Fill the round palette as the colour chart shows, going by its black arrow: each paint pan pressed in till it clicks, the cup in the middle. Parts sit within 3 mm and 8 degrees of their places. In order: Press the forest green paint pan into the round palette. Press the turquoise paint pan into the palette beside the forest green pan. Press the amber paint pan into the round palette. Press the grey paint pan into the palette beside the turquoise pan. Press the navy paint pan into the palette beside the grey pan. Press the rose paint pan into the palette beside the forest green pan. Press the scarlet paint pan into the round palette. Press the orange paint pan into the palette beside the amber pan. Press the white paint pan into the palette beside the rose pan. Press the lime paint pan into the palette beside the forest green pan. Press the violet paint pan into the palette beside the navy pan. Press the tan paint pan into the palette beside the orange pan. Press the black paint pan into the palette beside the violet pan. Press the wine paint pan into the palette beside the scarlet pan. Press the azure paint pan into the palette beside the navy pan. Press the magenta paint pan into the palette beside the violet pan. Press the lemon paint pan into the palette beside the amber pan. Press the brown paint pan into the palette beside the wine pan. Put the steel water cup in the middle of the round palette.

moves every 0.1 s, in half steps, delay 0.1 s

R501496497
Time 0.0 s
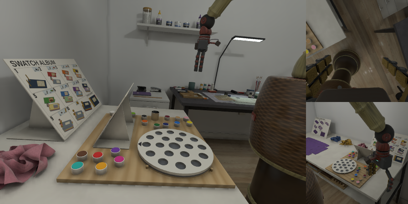C515 R575511482500600500537500593132e624366429

B503502500
B510507500
B519513500
B526518500
B530520500
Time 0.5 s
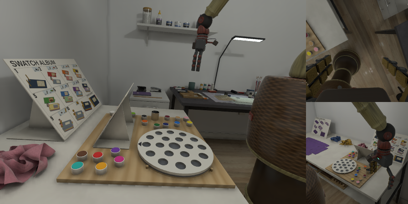C515 R567511481500600499537501593132e615366427

B529520500
B524517500
B517511500
hold
hold
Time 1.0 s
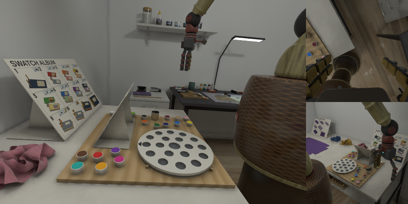C515 R553511477501600500537500593132e604365424

R504496501500500500460
R485494488500498500460
R464490474500494500460
R445486457500494500500
R434480444500494500500
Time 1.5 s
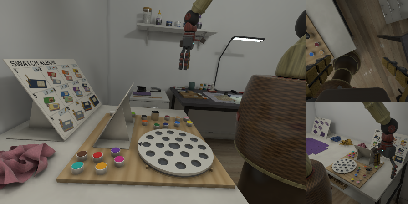C515 R548509473501600500534500594128e601365422

R427476434500494500460
R421476430499494503460
R417478429499494503460
R416478429499494503460
R415480430499494503460
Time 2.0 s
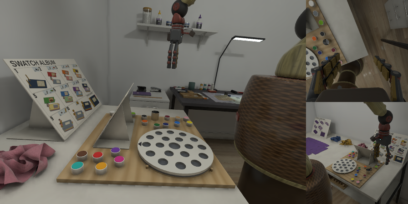C515 R526504455501600500529499596090e593365413

R416482429498494501460
R416482429498494501460
R417484431499494503460
R417486431499494503500
R417486431499494503500
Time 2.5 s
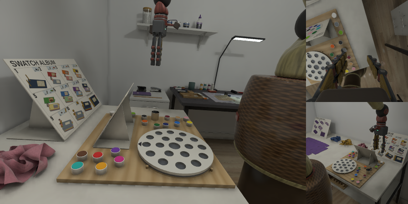C515 R503500436501600500524499597049e582369406

R417488431499494503500
R417490431499494503500
R417492431499494503500
R418492433499494503500
R429494440498494501500
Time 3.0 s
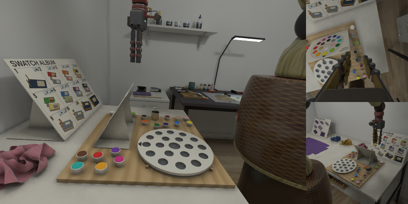C515 R480499417500600501518499598036e569376399

R441494451499494503500
R459494466499496503500
R476496479
R491496492499498503500
hold
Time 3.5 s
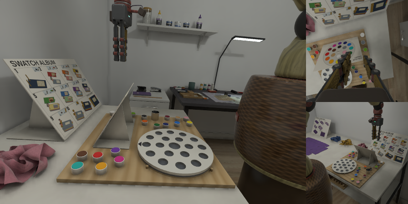C515 R469498409500600500515500599036e563380396

hold
hold
hold
hold
R503494501
hold
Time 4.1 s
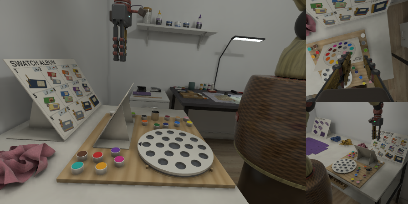C515 R469498409500600500515500599036e563380396

hold
hold
R520496495500492500500
R538496489500484500500
R563496480500480500500
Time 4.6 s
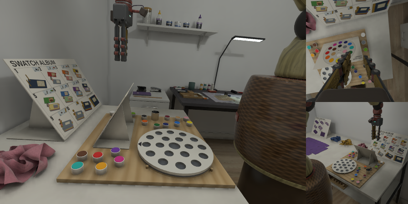C515 R473498408500600500509500600036e566378395

R579500473500480500500
R591504469500480500500
R596506467500480500500
R598510466499480498500
R596512467499480498500
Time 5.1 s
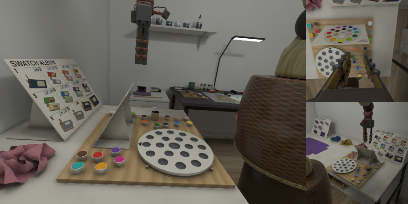C515 R496500399499600500490500600036e581367391

R585514471499480498500
R573512477499480498500
R552510484499484498500
R533504491499488498500
R518500496
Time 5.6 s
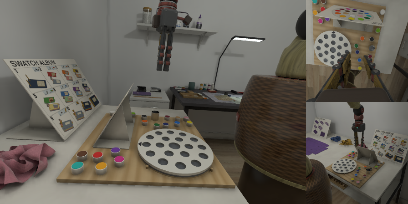C515 R513504393499600500474500597036e590363388

hold
hold
hold
R504502501
R504512501e490518501
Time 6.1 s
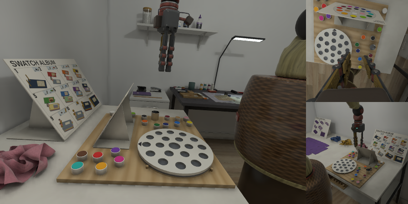C515 R513504393500600500474500597036e590363388

R503524501e492530501
R503534501e490540501
R503542501e485542501
R503538501e487540500
R503530501e494536500
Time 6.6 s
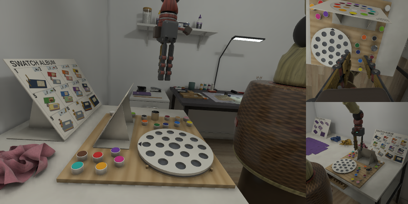C515 R513514393500600500474500597036e589372388

R503528501e494536500
R503528501e494536500
R503528501e494536500
R503530501e494536500
R503530501e494536500
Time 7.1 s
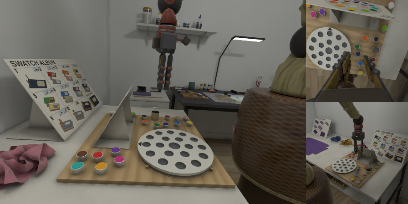C515 R513523393500600500474500597036e589381388

R503530501e492536501
R503528501e494534500
R503526501e494534500
R503526501e494534500
R502526499e494534500
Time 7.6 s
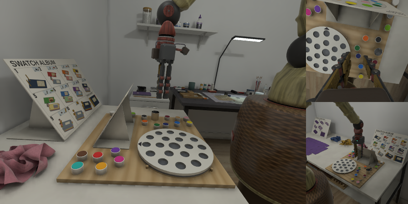C515 R513531393500600500474500597036e589389388

R502528499e494536500
R503530501e494536500
R503528501e494536500
R503528501e494534500
R503526501e494534500
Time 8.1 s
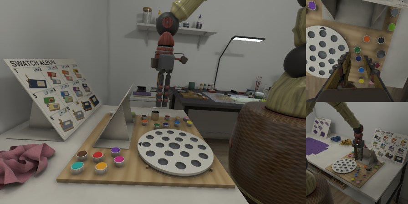C515 R513540393500600500474500597036e589398388

R503528501e492534501
R503526501e494532500
R503526501e494532500
R503526501e494532500
R503526501e494532500
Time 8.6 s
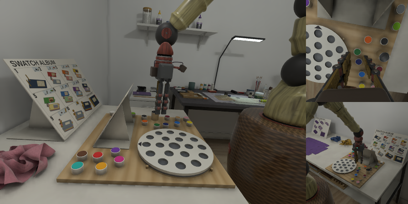C515 R513548393500600500474500597036e589406388

R503524501e494532500
R503524501e496532499
R503518501e500532500
R503508501e502524499
Re499512498
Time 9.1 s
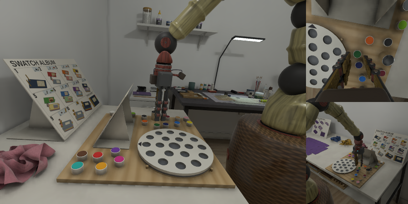C515 R513554393500600500474500597036e590413388

hold
hold
hold
R500512500
R498524501
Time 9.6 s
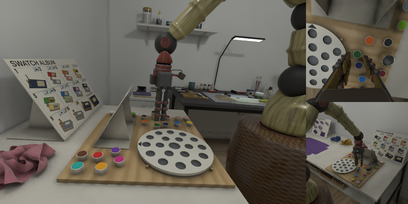C515 R513554393500600500474500597036e589414388

R501532502
R501530502
R504526501
R503520501501500502481
R503510501
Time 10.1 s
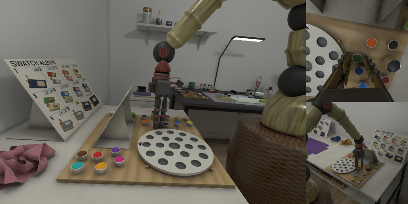C515 R512563393500600500474500597036e585417388

R503502501
hold
hold
hold
hold
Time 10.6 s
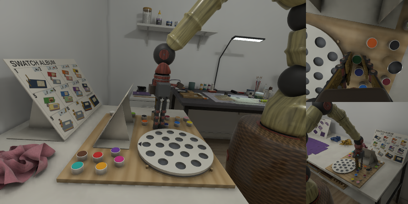C515 R512563393500600500474500597026e584417388

R503496501
R503492501
R503478501
R503462497
R505450477500498500500
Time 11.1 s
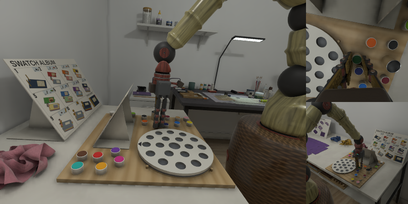C515 R512559393499600500474499597026e587415388

R505450454499496498500
R507464428499494498500
R507480409
R507492398498496501500
R507496398498494501500
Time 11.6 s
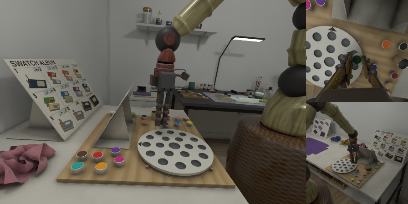C515 R514552373500600501470499595026e592412380

R507498398498494501500
R507498398498496501500
R509496397496496499500
R510498399496494499500
R508504413498494501500
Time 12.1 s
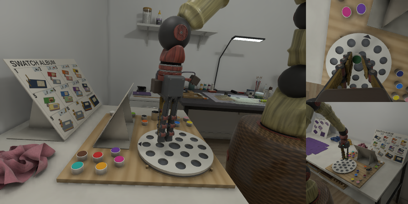C515 R516552346500600501465499594026e591414369

R507512428498496501500
R506518456497496499500
R503520484
R502512499
hold
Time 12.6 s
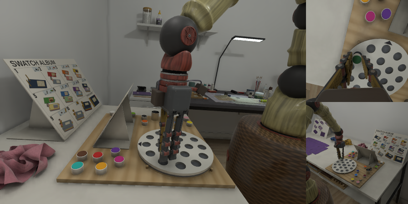C515 R516557335501600500463500593026e588416364

hold
R501502502
R499510503
R499512503
R501512502
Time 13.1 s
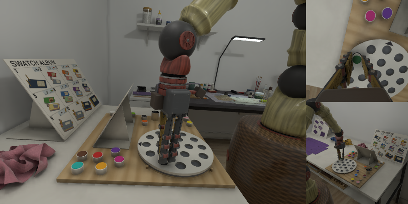C515 R516559336501600500463500593026e587417364

R503514501
R504516501
R503514501
R503512501
R503504501
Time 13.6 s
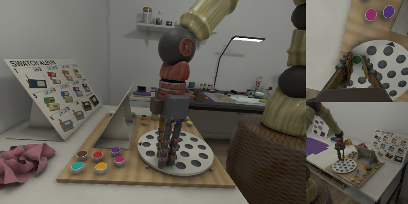C515 R516561336500600500463500593026e585419363

R503496501
R503492501
R503490501
R503488501
hold
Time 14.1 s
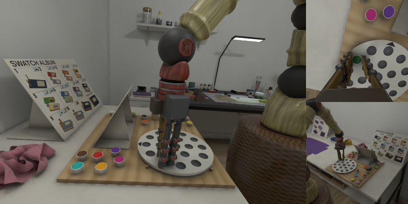C515 R516561336500600500463500593026e586418363

hold
R503490501498500501510
R503492501498500501508
R503494501
hold
hold
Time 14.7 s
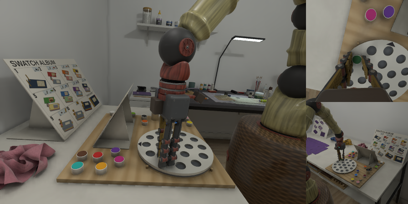C515 R516561336500600500463500593027e586418364

R503496501500500500500
hold
hold
hold
hold
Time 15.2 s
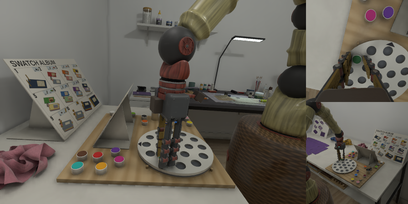C515 R516561336500600500463500593034e586418364

R504480501
R497464499500498500503
R468460494500490500503
R437468490500484500503
R408482485500480500503
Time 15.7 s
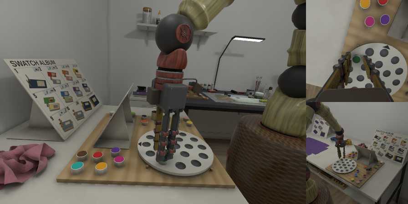C515 R509554335500600500457500590037e585418364

R396492481500478500500
R392498480500478500500
R392496482501478502500
R392496482499478503500
R394496481499480503500
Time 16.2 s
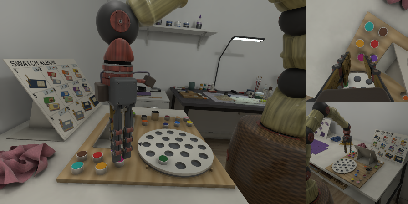C515 R480553329501600500439501580037e566432359

R406504484499480503500
R421512487499480504500
R451518493499482504500
R478516497499488503500
R496506499
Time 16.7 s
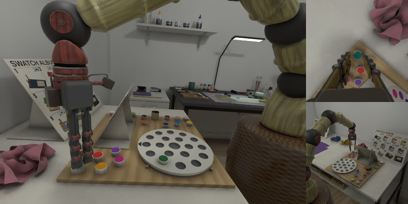C515 R462557326501600500427501569037e553445356

R503500501501498502500
hold
hold
R500506500
R501516502
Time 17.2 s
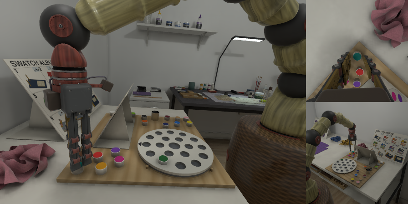C515 R461559326500600500427500568037e553446356

R501520502
R503514501499500503480
R503508501
R504502501500500500500
hold
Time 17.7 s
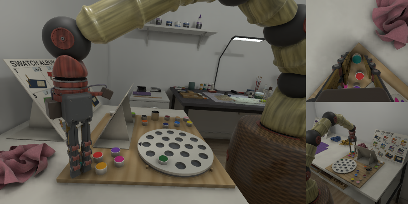C515 R461563326500600500427500568032e552448356

hold
hold
hold
R503494501
R503490501
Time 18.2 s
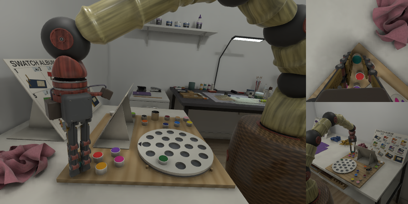C515 R461563326500600500427500568026e552448356

R503476501
R507462502
R525450504
R546448505
R573460509
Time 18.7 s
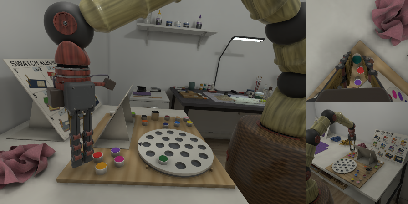C515 R466554326500600500427500568026e557440357

R591478511
R599492512
R599496512
R599496512
R601496512
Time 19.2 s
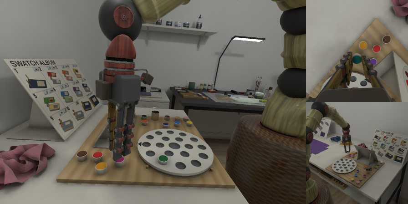C515 R491552329499600500427500568026e574425360

R601496512
R601496512
R599496512
R597498511
R588504510
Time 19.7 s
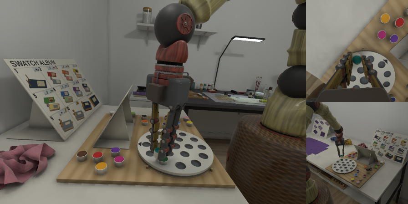C515 R517552332499600500427500568026e592415364

R570512508
R542518507
R518518504
R504510501
hold
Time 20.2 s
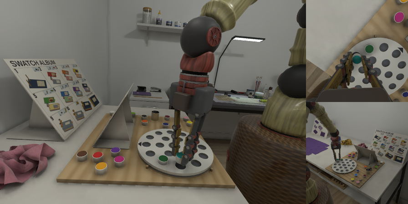C515 R527556333500600500427500568026e595414364

hold
hold
hold
R504504501
R506512498
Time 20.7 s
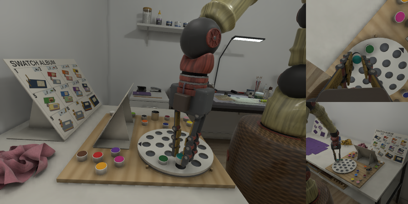C515 R527557333500600500427500568026e595414364

R506514498
R502512499
R503512501
R503516501
R503514501
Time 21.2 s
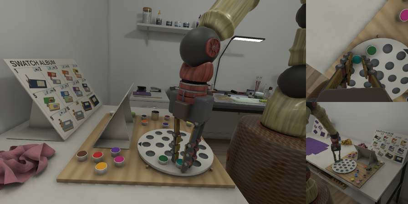C515 R528561333500600500427500568026e593415363

R503516501
R503506501
R503498501
R503494501
R503490501
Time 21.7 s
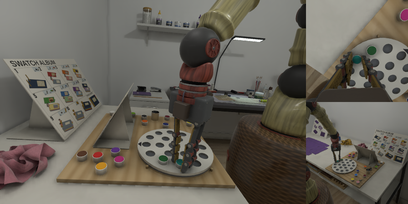C515 R528561333500600500427500568026e593415363

hold
hold
R503492501500500500510
R503494501500500500508
hold
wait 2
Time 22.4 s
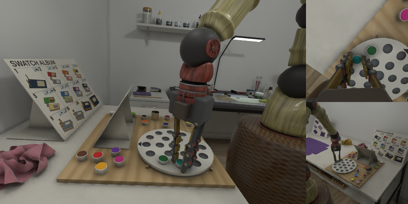C515 R528560333500600500427500568028e593415363

hold
hold
hold
R503482501
R498466501
R472460497499496503503
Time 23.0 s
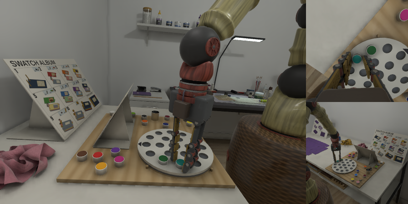C515 R527558333500600500427500568034e595414364

R440470493500494500500
R412484490500492500500
R399494488500492500500
R397496489500492500500
R397494491501492502500
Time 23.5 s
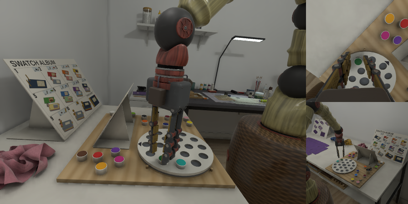C515 R507554330501600500423501563037e582420361

R397496491501492502500
R401498490499490503500
R410504491499490503500
R428512493499492503500
R454516495501494504500
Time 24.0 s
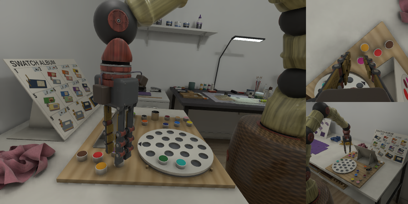C515 R481554328501600500418501557037e565433358

R480516496501496504500
R497508499
hold
hold
hold
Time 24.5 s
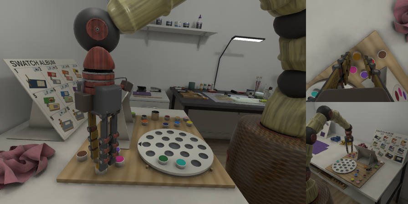C515 R476558327500600500416500555037e562436357

R503506501
R503516501
R503520501
R502516499498500501480
R502510499
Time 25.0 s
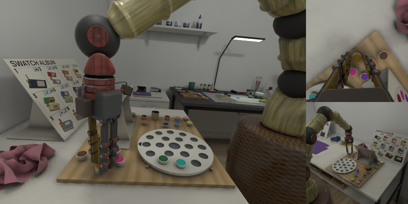C515 R476562327500600500416500555037e561438357

R503502501
hold
hold
hold
hold
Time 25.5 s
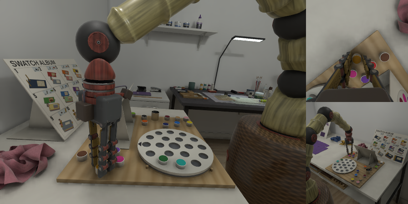C515 R476563327500600500416500555027e561438357

hold
R503490501
R503476501
R505462502
R520452510
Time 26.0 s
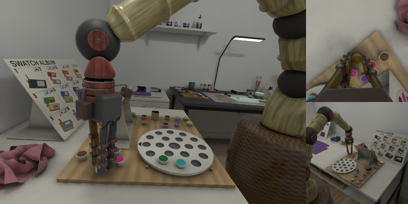C515 R476560327500600500416500555026e562436358

R541450520
R564460531
R579478540
R583492552
R576496561
